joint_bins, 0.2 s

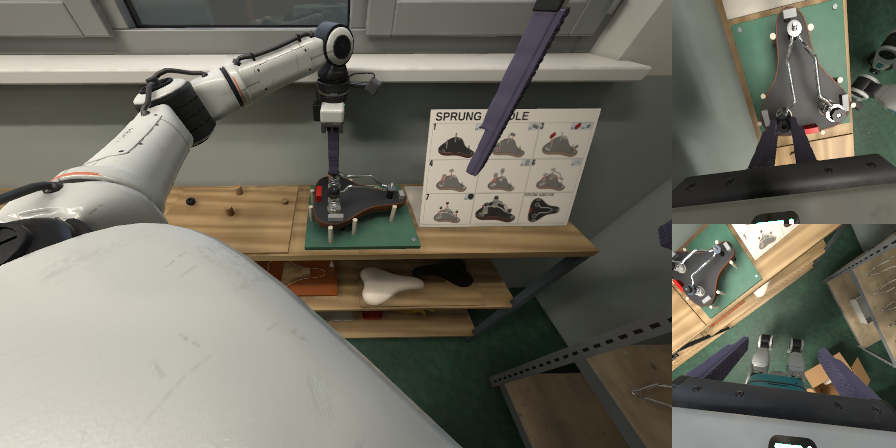R joints 138 8 -99 78 -43 98 -110, 372 10 352, 0 0 -100, 0 -100 0, 128. L joints 91 56 -77 75 87 -103 -32, 521 412 138, 0 0 -100, -77 -63 0, 23. Torso joints 280. Base. Camera 130 53 469, 51 46 -73, 67 -75 0

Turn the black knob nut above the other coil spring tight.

128 128 128 128 128 128 128 255 128 128 128 128 128 128 123 74 128 128 128 128
